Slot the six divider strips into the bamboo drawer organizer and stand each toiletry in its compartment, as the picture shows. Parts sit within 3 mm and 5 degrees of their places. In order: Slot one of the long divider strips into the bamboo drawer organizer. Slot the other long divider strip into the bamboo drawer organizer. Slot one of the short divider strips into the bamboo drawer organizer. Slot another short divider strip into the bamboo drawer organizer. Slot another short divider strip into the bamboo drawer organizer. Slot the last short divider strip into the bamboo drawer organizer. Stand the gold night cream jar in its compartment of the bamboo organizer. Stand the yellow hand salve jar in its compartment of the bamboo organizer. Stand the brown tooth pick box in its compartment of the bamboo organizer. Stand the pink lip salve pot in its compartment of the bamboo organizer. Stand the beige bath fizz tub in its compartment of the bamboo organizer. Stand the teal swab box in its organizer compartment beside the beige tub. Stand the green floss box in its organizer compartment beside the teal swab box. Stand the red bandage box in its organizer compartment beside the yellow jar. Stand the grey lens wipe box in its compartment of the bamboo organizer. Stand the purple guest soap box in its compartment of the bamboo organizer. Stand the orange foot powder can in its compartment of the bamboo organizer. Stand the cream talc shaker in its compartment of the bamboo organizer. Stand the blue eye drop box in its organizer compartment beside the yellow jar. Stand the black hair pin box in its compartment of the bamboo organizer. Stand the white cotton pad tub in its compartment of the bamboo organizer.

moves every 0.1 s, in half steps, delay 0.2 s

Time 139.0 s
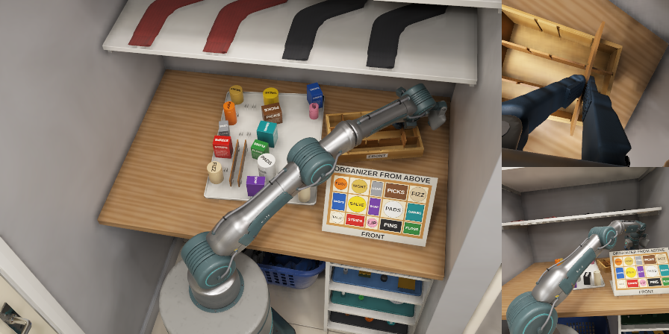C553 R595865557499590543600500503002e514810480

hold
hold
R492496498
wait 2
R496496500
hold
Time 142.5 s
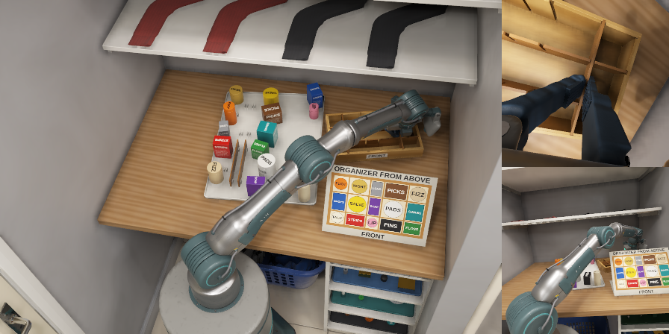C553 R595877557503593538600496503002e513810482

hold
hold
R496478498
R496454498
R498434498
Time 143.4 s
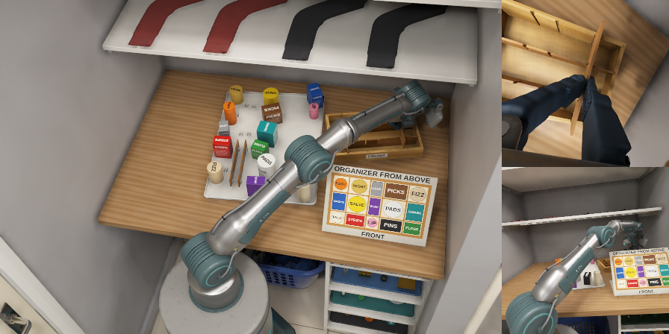C553 R595866557503592538600496503002e513809481

R496496498
hold
R496496498504500500500
R496496500508500500500
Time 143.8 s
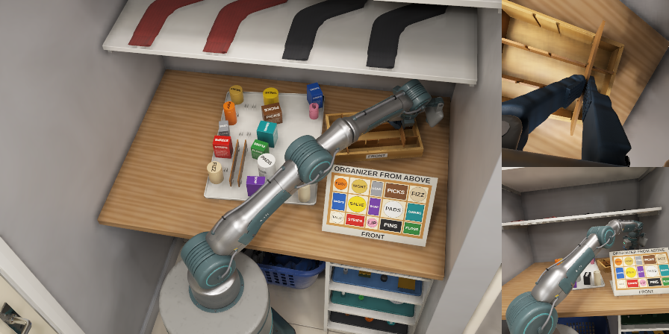C553 R595866557502592538600496503002e513810481

R496498498508500500500
R496500498
R498506498502500498500
R498508500
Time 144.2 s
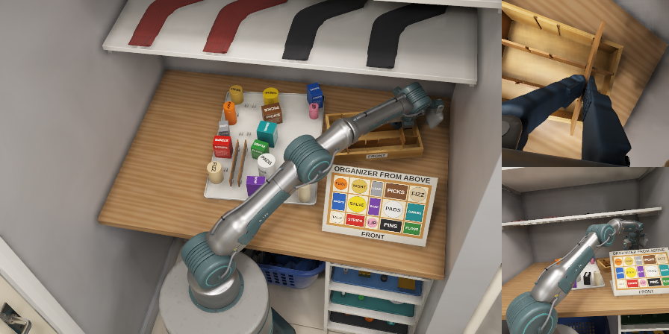C553 R594866557502591542600496503002e512807480

R496508498
R496506496
R496502494
R496502496498500500500
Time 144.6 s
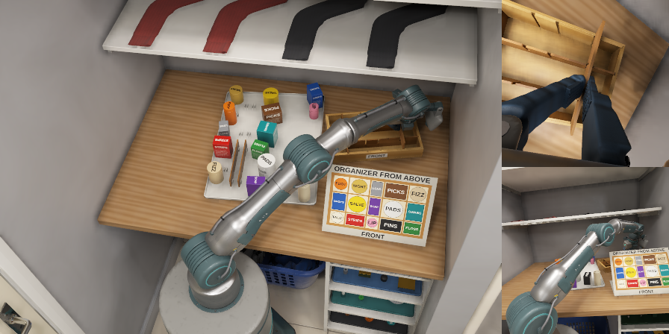C553 R594868557503591542600495503002e512806479

R496504496494500500500
R496508498
R498510498496500500500
R496510498494500500500
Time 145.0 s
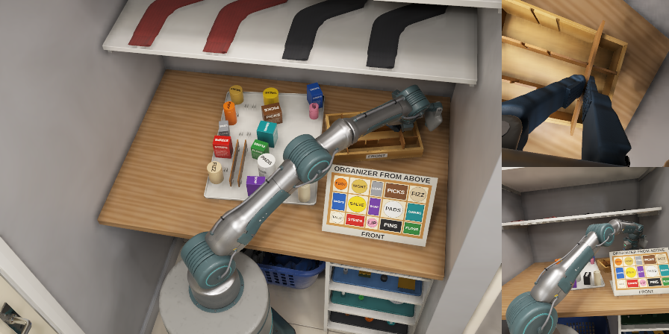C553 R594869557503592540600495504002e512807480

R496512500
R496510500
R496508500
R496508500498500500500
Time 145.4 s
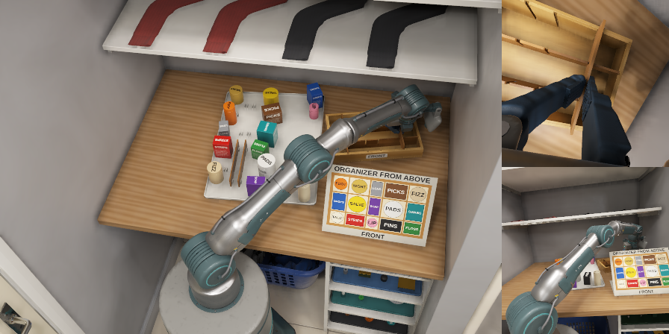C553 R595872557503593538600495503002e512809481

R496510500
R496510500
R496508498
R496508498
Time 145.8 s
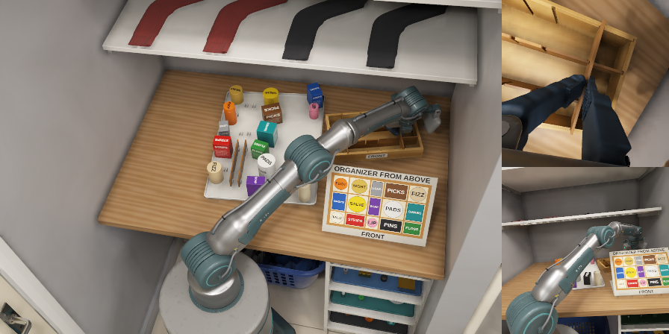C553 R595875557503593537600495503002e513810482

R496510498
R496508500
R496506500
hold
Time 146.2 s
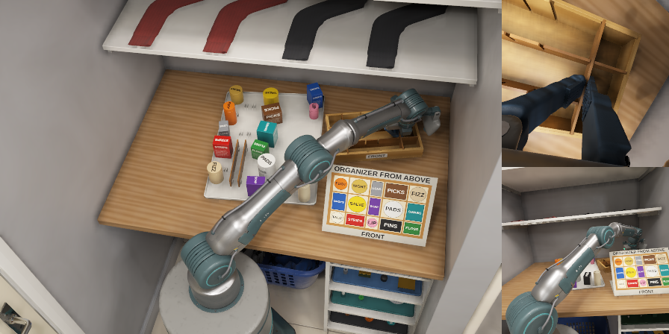C553 R595877557503593537600495503002e513810482

R496502498
hold
hold
R498496498500500500500
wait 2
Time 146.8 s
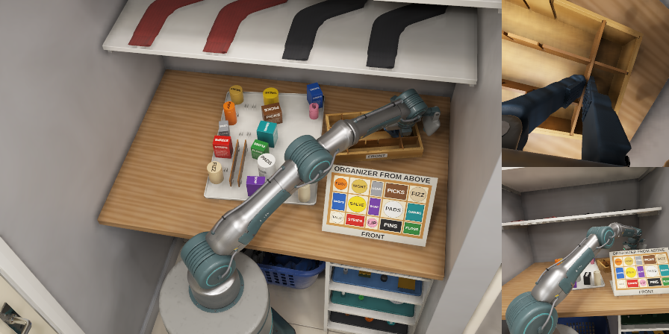C553 R595877557503593536600495504002e513810482

R496496498
R496496498500500500510
R496496498500500500506
hold
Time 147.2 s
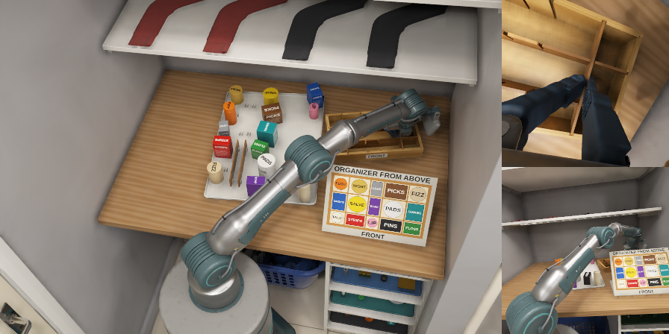C553 R595877557503593536600495503002e513810482

hold
hold
R498496500
R500492500502500500500
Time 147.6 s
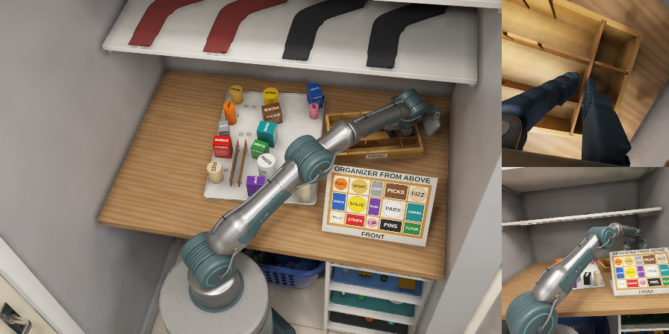C553 R595877557503593536600496503012e513810482

R500478498
R498464496
R492456498500496500500
R482460497498490500500
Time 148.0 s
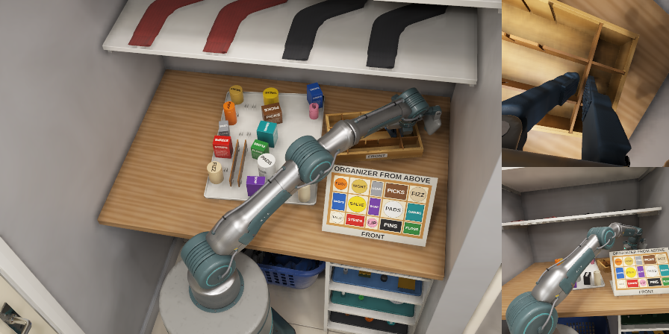C553 R595875557503593537600496503012e513811482

R466466494496476498500
R443468488492460497500
R413474483490444497500
R391480482489432496500
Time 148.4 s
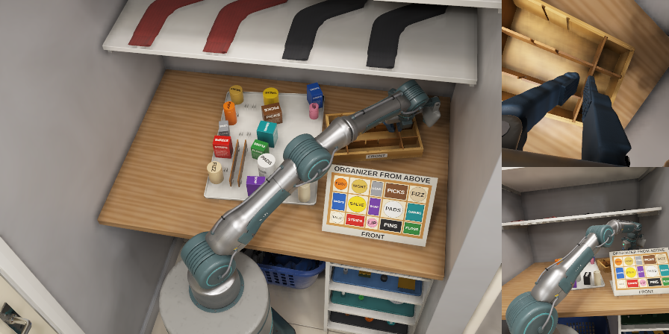C553 R591868556499594535599495516012e512808482

R378486479489426494500
R373492479491424496500
R368498478492424497500
R368502481493426496500
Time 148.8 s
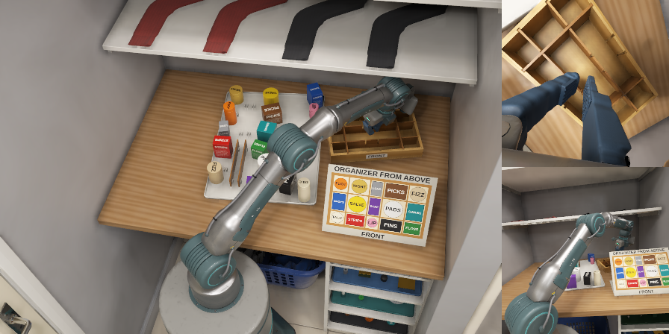C553 R568864553488596525580494560012e502795480

R369502481495426494500
R370502481496424493500
R371500481497424493500
R372500482496424495500
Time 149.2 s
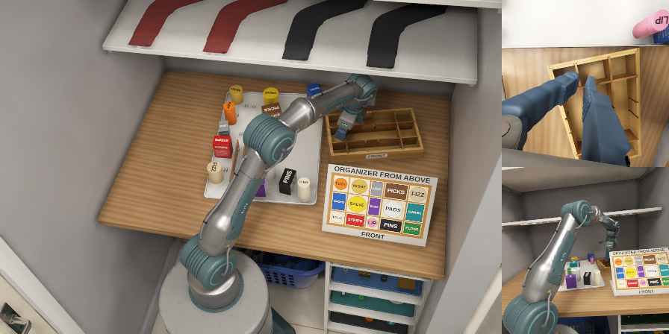C553 R541865549483598512537495593012e487782478

R373498482497424494500
R373496482500422494500
R373492483501422492500
R374490483502422492500
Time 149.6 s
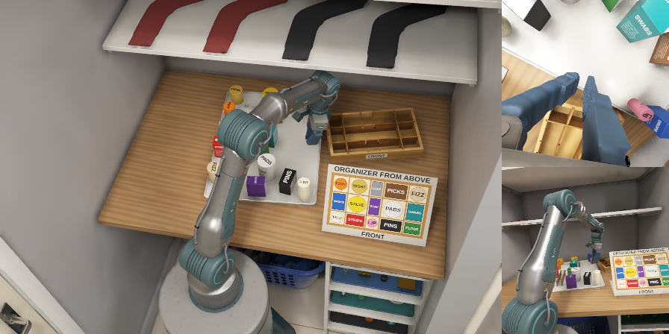C553 R515866546485599501482497598012e472773475

R374488480503422493500
R377488480506422494500
R380490480507424495500
R386494480506428495500
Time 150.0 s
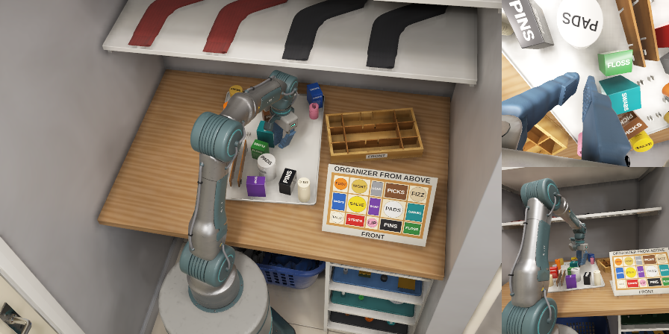C553 R489864542493600496431498573012e457765468

R397500479507434495500
R414508481507444496500
R437512485506458498500
R458514490504474499500
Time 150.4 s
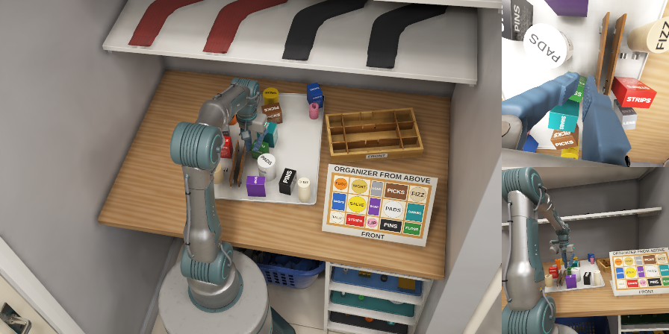C553 R466864538499600498405500530012e445760458

R480518493502488502500
R493520497500496502500
R500514498
hold
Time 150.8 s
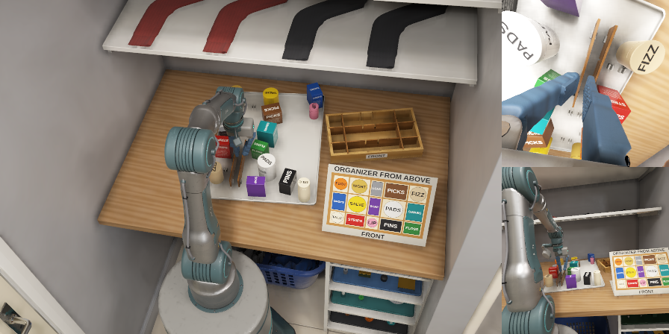C553 R459868537501600501401500513012e442759454

hold
hold
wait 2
R502498500
R504498499
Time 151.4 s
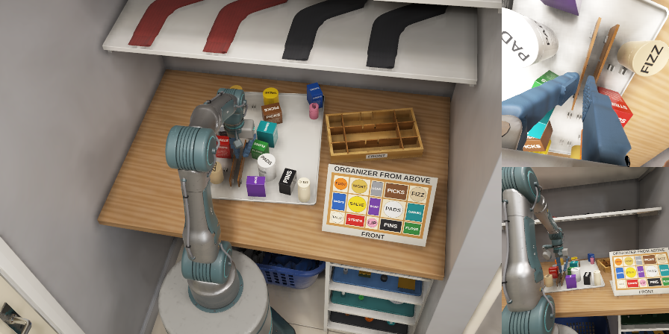C553 R459869537500600500401500513012e443760455

hold
R500498498
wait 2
R500504498
R500512498
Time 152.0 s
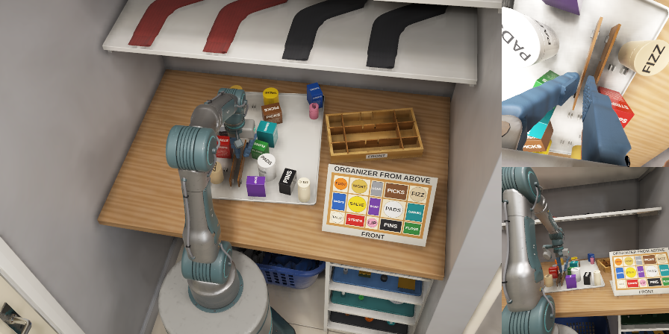C553 R459869537500600500401500513012e443760455

R500520500
R500528500
R500530498
R500530498
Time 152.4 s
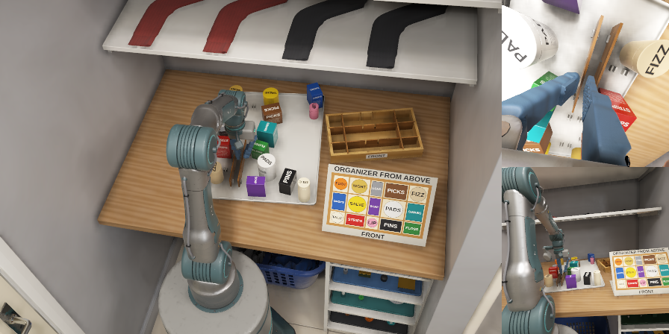C553 R459872537500600500401500513012e443760456

R502522498
R504516498500500500488
R504506498
hold
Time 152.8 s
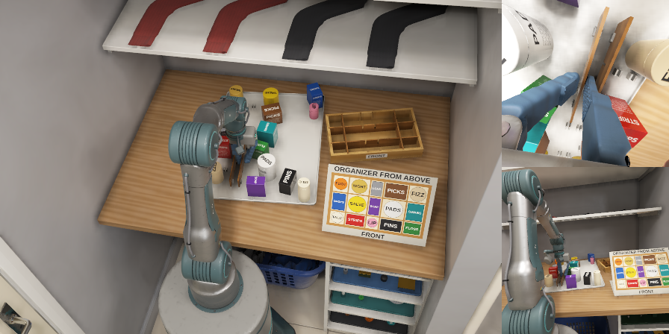C553 R459878537500600500401500513012e444761460

hold
hold
R500488498
R500472498
R500454498502504500500
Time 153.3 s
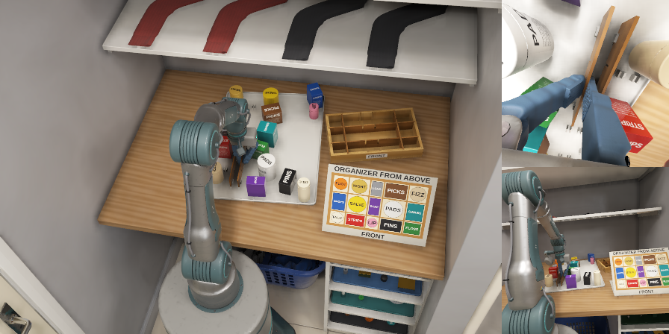C553 R460880537500600500401500513003e444761461

R502446498502510502500
R509436495503524504500
R521430494503540506500
R539434493501554506500
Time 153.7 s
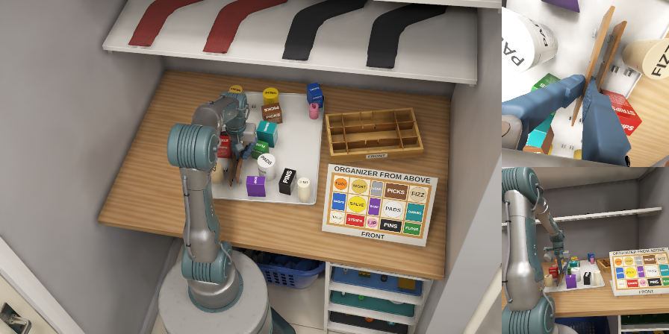C553 R460872537500600501401500516003e443760456

R557446495497564505500
R576462495495572504500
R593476495496578505500
R604490495495582504500
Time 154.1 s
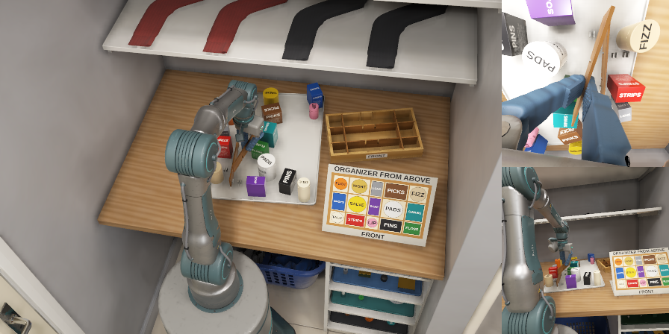C553 R468859536496600503414495550003e444759450

R613500498495584506500
R618510500495584504500
R619516500495582502500
R619520499494582500500
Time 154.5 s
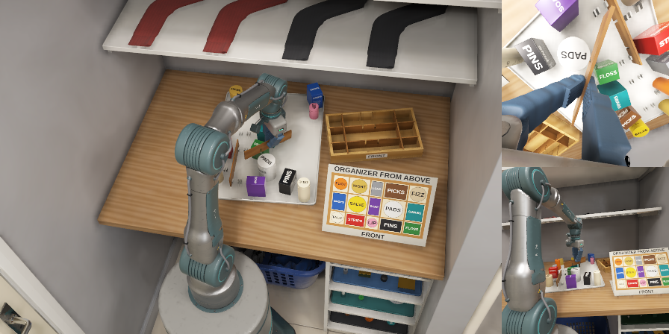C553 R489856536493600502457495590003e451760456

R623524501494582499500
R626526503490582500500
R626526505488580500500
R624524508486578502500
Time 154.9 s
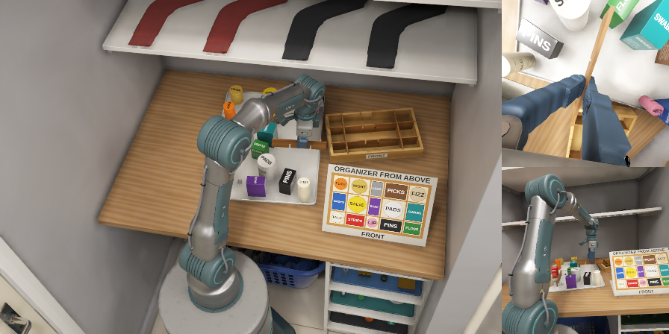C553 R514860536492600503515498599003e463765464

R620518510484574503500
R610512515486570504500
R597506523488564502500
R587502530492556500500
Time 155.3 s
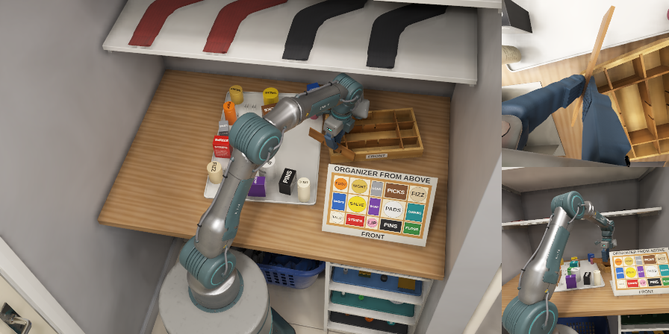C553 R541865537489599498566509575003e482777475

R579498538496552499500
R576498545501552494500
R574494553506552487500
R564492552509544482500
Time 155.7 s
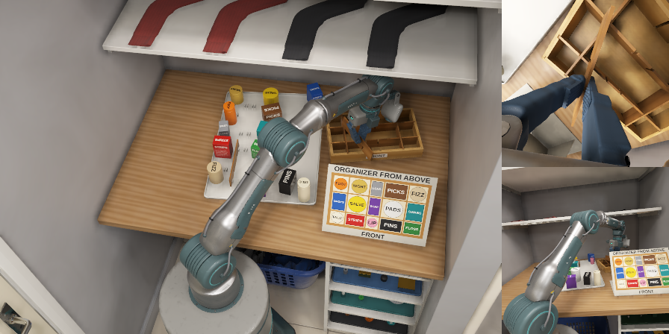C553 R560866543485599497591515539003e498794484

R550494546509536480500
R529498531507524483500
R512504517
R502508506502502496500
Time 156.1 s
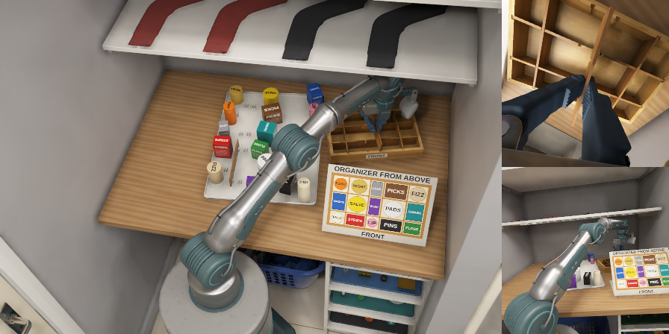C553 R574866553496600505600504508002e504806489

hold
hold
hold
hold
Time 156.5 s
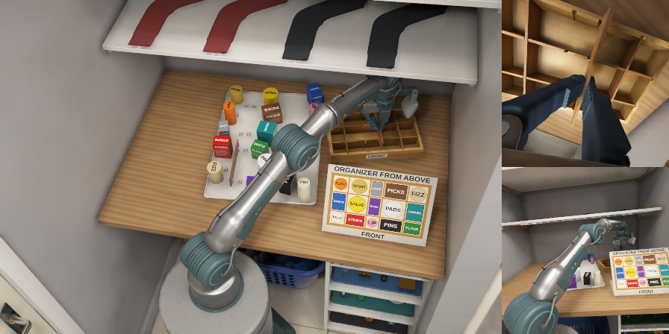C553 R577867556500600507600500503002e504806490

hold
hold
R494496498
hold
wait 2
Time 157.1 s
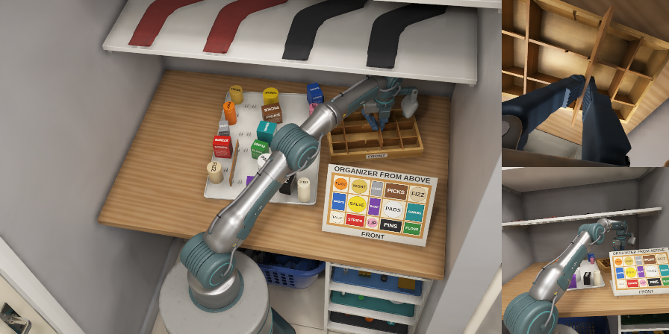C553 R576867556500600507600500503002e504806490

hold
R496500498500500498500
R496504498500500496500
R496508500
R498508500
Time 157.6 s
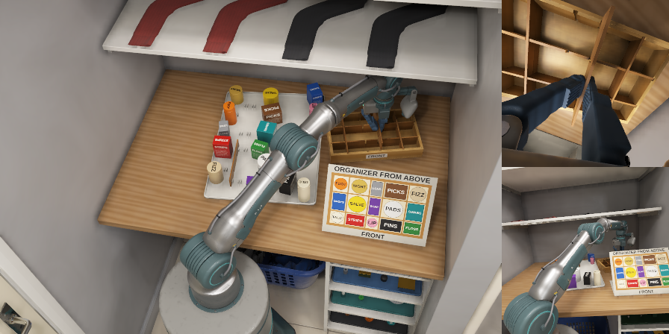C553 R576868556501600507600499503002e503805489

R498508498
R498504494
R496500492
R496502494496502500500
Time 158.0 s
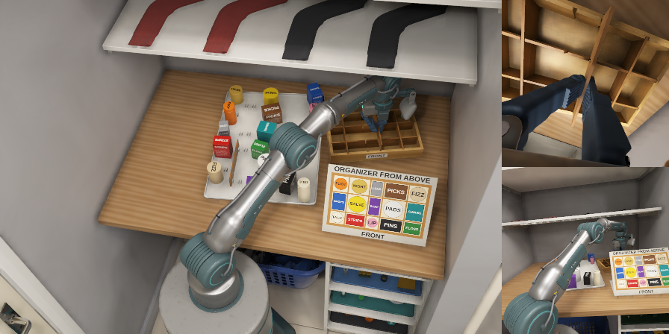C553 R576870556502600507600498503002e503804489

R496508496494502500500
R498512500494500500500
R498508500496498500500
R496508500496500500500
